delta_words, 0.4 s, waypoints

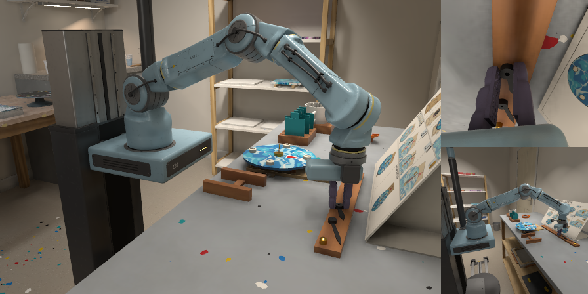R 247 339 678, 0 100 -1, 99 0 -11, 15. Base. Camera 364, 0 30 95, 100 1 0

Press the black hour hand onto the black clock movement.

R left 1 up 1 tipaway 0 close 15 B500500500
